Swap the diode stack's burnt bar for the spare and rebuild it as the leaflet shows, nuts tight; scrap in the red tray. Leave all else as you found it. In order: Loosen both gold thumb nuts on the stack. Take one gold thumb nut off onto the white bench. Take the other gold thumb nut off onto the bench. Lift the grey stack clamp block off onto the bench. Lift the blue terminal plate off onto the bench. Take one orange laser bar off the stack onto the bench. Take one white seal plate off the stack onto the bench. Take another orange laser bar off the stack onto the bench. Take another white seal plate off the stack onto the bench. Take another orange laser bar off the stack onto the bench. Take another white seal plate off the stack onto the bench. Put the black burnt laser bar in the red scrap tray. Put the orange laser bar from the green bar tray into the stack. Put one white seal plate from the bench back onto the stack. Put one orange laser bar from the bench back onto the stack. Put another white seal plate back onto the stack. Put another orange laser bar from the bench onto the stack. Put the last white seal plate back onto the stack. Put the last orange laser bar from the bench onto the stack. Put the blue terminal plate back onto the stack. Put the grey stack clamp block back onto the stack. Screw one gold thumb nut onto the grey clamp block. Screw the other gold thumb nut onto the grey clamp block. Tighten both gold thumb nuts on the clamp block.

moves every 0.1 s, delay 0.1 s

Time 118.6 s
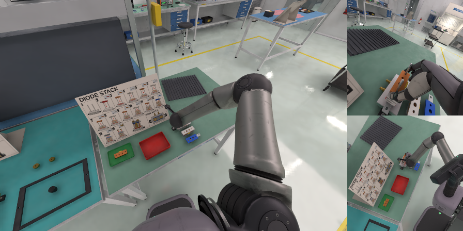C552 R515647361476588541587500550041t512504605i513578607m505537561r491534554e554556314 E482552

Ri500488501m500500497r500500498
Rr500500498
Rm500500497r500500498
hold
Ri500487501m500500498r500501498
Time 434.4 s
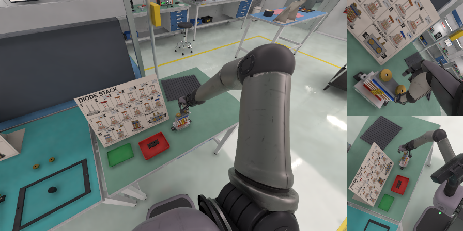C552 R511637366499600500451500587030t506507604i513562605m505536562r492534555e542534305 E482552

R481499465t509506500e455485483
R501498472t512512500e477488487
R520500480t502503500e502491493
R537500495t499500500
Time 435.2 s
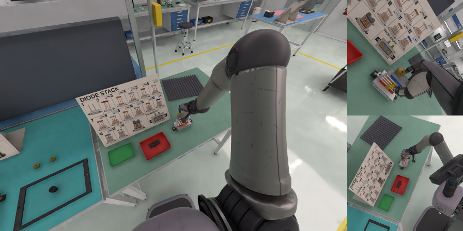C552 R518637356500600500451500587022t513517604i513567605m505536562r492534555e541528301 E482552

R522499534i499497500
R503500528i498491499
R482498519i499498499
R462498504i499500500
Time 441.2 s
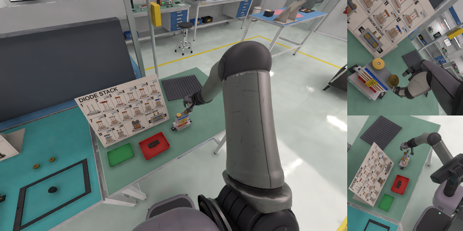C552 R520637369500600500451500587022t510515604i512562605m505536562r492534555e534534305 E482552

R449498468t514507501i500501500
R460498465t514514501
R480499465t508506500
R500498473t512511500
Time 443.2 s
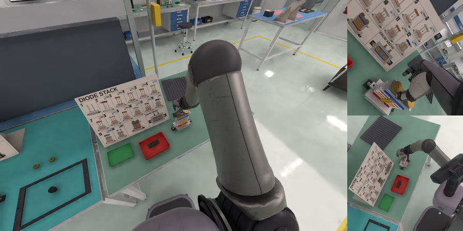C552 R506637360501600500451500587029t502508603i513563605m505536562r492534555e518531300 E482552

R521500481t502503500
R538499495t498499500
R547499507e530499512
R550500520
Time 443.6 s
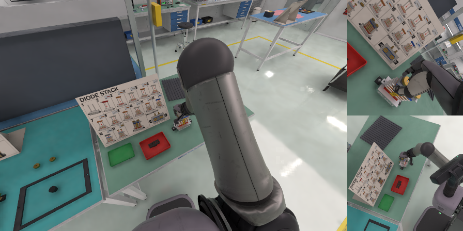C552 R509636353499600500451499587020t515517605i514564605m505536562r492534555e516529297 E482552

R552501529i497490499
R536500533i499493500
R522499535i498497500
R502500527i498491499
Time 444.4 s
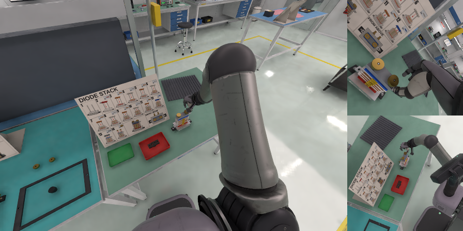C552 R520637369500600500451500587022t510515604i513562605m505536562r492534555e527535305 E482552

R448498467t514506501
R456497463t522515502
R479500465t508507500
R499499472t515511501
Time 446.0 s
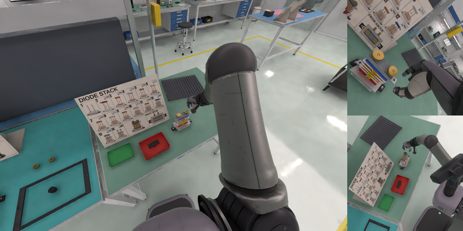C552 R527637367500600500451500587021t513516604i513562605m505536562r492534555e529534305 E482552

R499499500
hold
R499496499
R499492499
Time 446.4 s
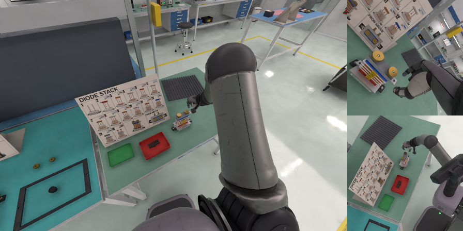C552 R527637368500600500451500587021t513516604i513562605m505536562r492534555e529534305 E482552

R498487498502496497500
R497484498504491495500
R496486497507483491500
R495490495510475488500
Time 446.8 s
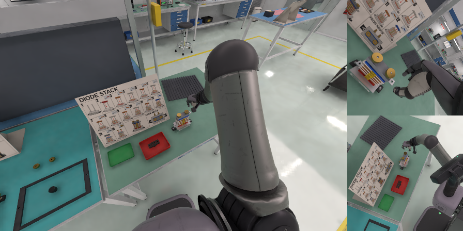C552 R527633368502600502447500585021t513516604i513562605m505536562r492534555e528532303 E482552

R494495494514470486500
R494498493516468486500e490499497
R495500494518467488500
R495501493519467489500
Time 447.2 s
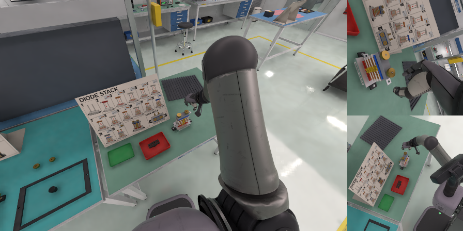C552 R525631367514597520422498563021t512516604i513562605m505536562r492534555e525530301 E482552

R496501493520466492500
R497501493521466493500
R498501494522466496500
R498502494522466498500
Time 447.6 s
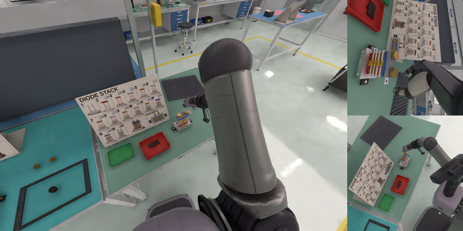C552 R524631365510587548403498526021t512516604i513562605m505536562r492534555e525532302 E482552

R498502495522466500500
R499502495522466502500
R499502495521466504500
R500502495521467506500
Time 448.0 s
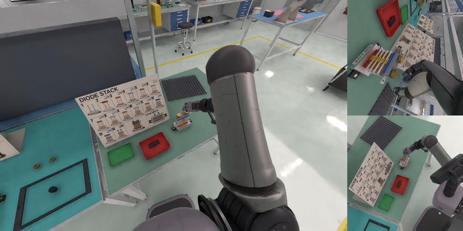C552 R523631365487571569401497484021t512516604i513562605m505536562r492534555e530537307 E482552

R500502496520467509500
R500503497519466511500
R500502498515472509500
R500501498509483506500
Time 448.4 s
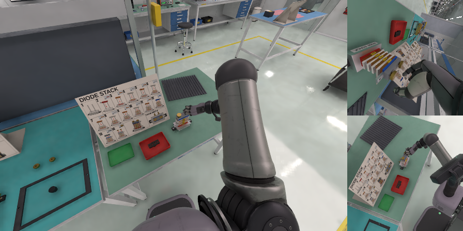C552 R521632364451550571417497445021t512516604i513562605m505536562r492534555e539547312 E482552

hold
hold
hold
hold
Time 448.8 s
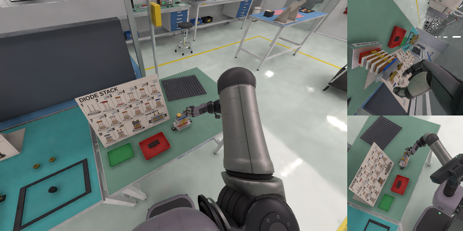C552 R521632363438542567426498433021t512516604i513562605m505536562r492534555e541552314 E482552

hold
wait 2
R499505499
R498511499
R499515499
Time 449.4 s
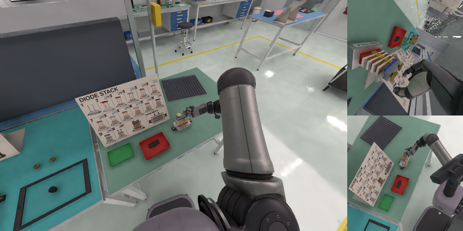C552 R521633363438542567426498433021t512516604i513562605m505536562r492534555e541552314 E482552

R499515499
R499510499
hold
hold
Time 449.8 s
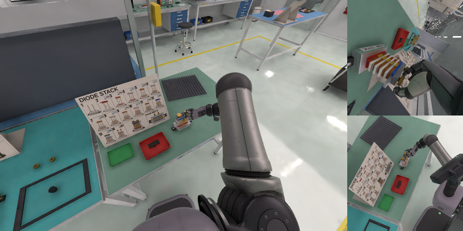C552 R521638363438542567426498433021t512516604i513562605m505536562r492534555e542556315 E482552

hold
Rt500504500i500497500
Rt500505500i500496500
hold
Rt500504500i500496500
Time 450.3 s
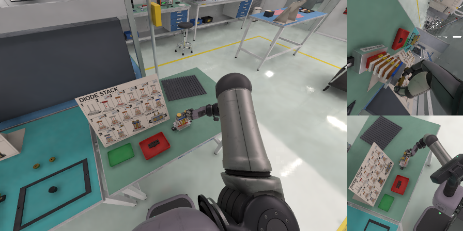C552 R521638363438542567426498433016t513519604i513560605m505536562r492534555e542557316 E482552

Rt500504500i500496500
Rt500504500i500496500
Rt500499500i500496500
Rt501510498i501491498
Rt503530488i505472488m500500498r500500498
Rt507545473i509460473m500500497
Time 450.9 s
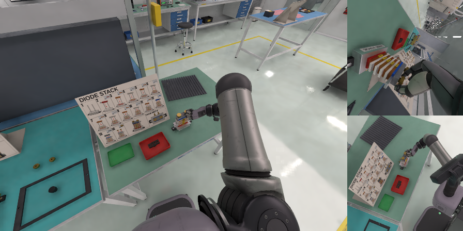C552 R521638363438542567426498433012t513522605i513556605m505536562r492534555e542557316 E482552

Rt508546468i510458468r500500498
Rt508546468i511457468m500500497r500500498
Rr500500498
Rt508544470i511456468m500500497r500500498
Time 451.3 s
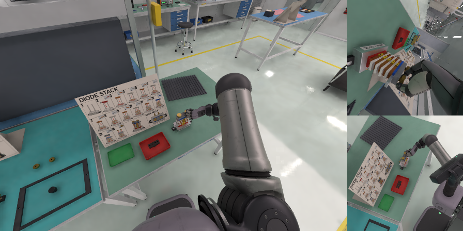C552 R521638363438542567426498433007t513527603i513555604m505537559r492534553e542557315 E482552

Rt508543470r500500498
hold
R500499495499501500500m500500497r500500498
R500499495499506500500
R499499494500512499500r500501498
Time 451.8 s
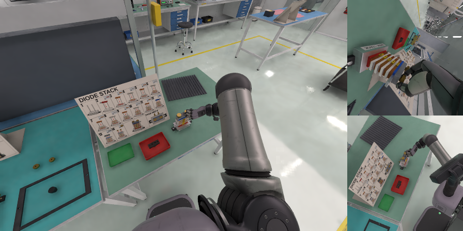C552 R521638363439542567426498433006t512527603i513555604m506537556r492534550e542557315 E482552

R499498494500516499500
R498498493500517499500m500501499
R498498493500517500500
R498499493500517500500r500501499
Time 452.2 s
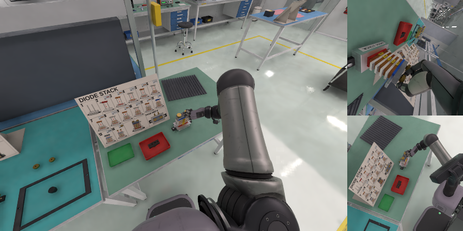C552 R521638363450542576416498446006t512527603i513555604m506537554r492535548e541553314 E482552

R497498494500517500500
R497498494500517500500
R497498494500517500500
R496498494500518500500
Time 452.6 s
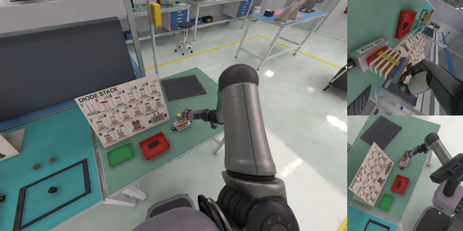C552 R520638363467542584407498464007t512527603i513555604m506538553r492536547e541549312 E482552

R496498494500518500500
R496499494500516499500
R497499494500511499500
hold
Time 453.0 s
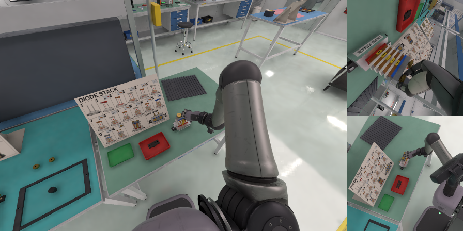C552 R520638363485542590401498484006t512527603i513555604m506538553r492536547e540546311 E482552

hold
hold
hold
R499498498
hold
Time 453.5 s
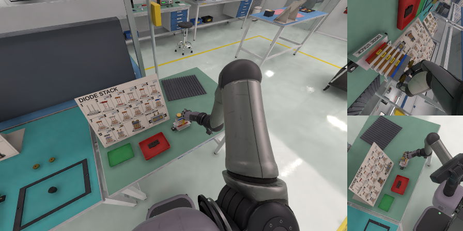C552 R520638363489542590401498489006t512527603i513555604m506538553r492536547e540546311 E482552

hold
hold
R499499498
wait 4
Rt504524489i505474488
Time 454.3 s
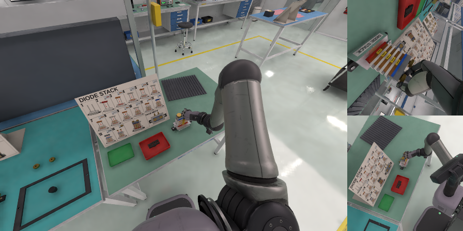C552 R521638364489542590401498489005t512528603i513555604m506538553r492536547e540546312 E482552

Rt500499500i500499500
Rt500499500i500502500
Rt500499499i500503500
Rt500499499i500504500
Rt500491500i500508501m500499502r500499502
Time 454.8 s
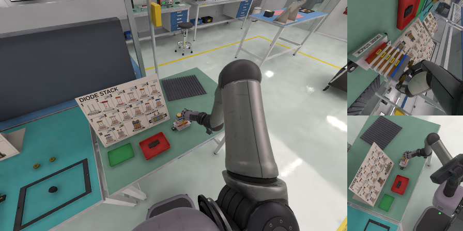C552 R521638364489542590401498489010t512525604i513557604m506538553r492536547e540546312 E482552

Rt501489501m500500505r500499504
Rt501492501m500500505r500499504
R499499499t500497501i500505500m500500505r500499505
Rm500500504r500499504
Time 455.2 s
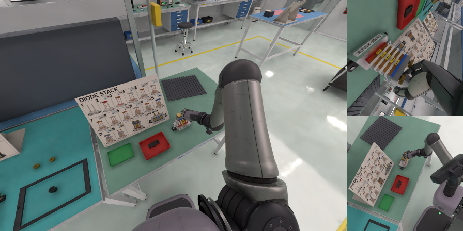C552 R521638364489542590401498489021t512516604i512563605m506537556r492535550e540546312 E482552

Ri500505500m500499504r500499504
hold
R498499498500494500500i500505500
R499499496500483500500
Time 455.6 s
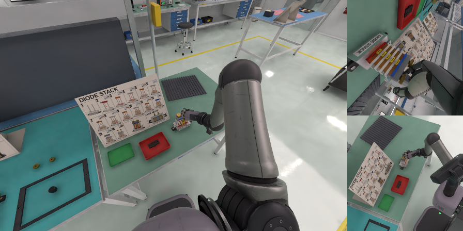C552 R521638364489542590401498489023t512515605i512565605m506536562r492534555e540546312 E482552

R500499495500473500500
R502500496500467500500i501504500
R503500498500466500500i501504500
R504500500500466500500i501504500
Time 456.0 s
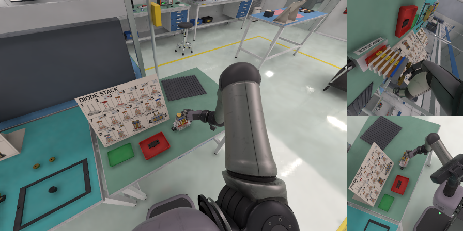C552 R520638363466542584407498463023t512515605i512566605m506536562r492534555e541549313 E482552

R503500501500472499500
R502500500500483499500i499496500
Ri499494500
hold
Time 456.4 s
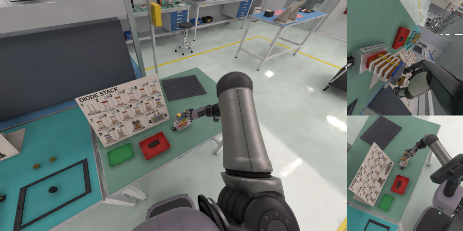C552 R521638363440542568425498434025t512515605i513569605m506536562r492534555e542556315 E482552

R499498499500500500500
hold
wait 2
Rt500505500i500495500
hold
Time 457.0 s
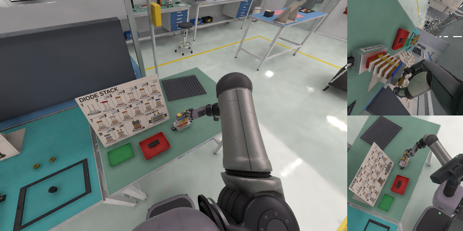C552 R521638363439542567426498433022t512515605i512563605m506536562r492534555e542556315 E482552

Ri500495500
Rt500504500i500495500
Rt500504500i500495500
Rt500505500i500495500
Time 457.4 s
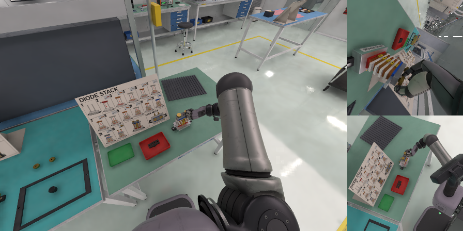C552 R521638363439542567426498433015t512520605i512558605m506536562r492534555e542556315 E482552

Rt500502500i500499500
Rt502519494i503481493m500500499r500500499
Rt505537482i508464480m500500498r500500497
Rt508547468i511456466m500500497
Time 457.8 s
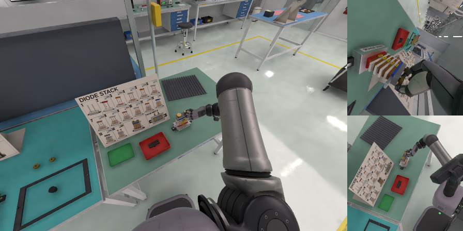C552 R521638363439542567426498433011t512523605i512555605m506536562r492534555e542556315 E482552

Ri511457467m500500497
Rt508545469i511457467m500500497r500500498
Rm500500497r500500498
Ri511455466r500500498
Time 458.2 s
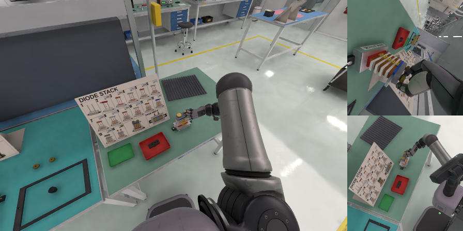C552 R521638363439542567426498433006t512527603i513555604m506536558r492534552e542556315 E482552

Rt507542470m500500497r500500498
hold
R500499495500503500500m500500497r500500498
R500499494500508500500
R499499493500513500500
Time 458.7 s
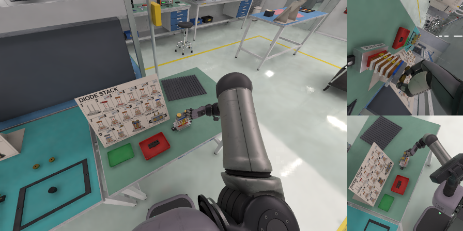C552 R521638363440542568424498434006t512528603i513555604m506536554r492534549e542556315 E482552

R499499493500515500500t509542471m500501499r500501499
R499499493500516500500
R498499493500516499500
R498499493500516499500
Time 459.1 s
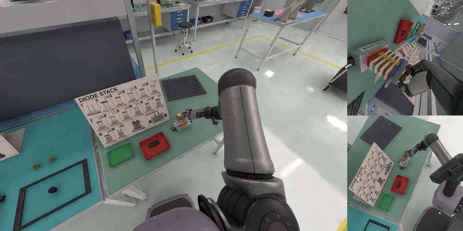C552 R521638363453542578414498449006t511528603i513555604m506537553r492535548e542553314 E482552

R498499493500516499500i511455467m500501500r499501499
R498499493499515500500
R497499493499516500500
R497499493500516500500
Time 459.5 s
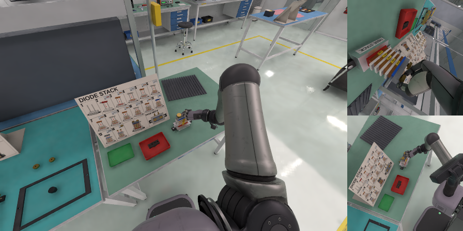C552 R520638363468542585406498466006t511528603i513555604m506538553r491535547e542549312 E482552

R497499493500516499500
R497499493500513499500
hold
hold
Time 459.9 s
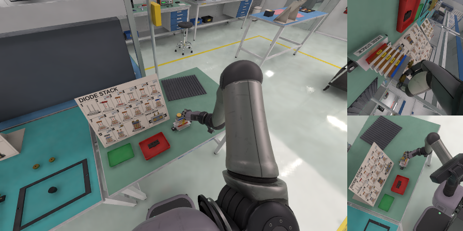C552 R520638363483542589402498483006t511527603i513555604m506538553r491536547e541546311 E482552

hold
hold
R499498498500500500500
hold
hold
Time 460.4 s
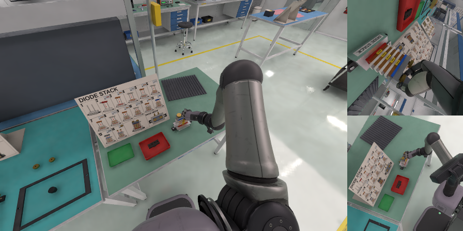C552 R520638364485542589401498484006t512528603i513555604m506538553r491536547e541546311 E482552

hold
R499499499
hold
R499499498
hold
hold
R499499499
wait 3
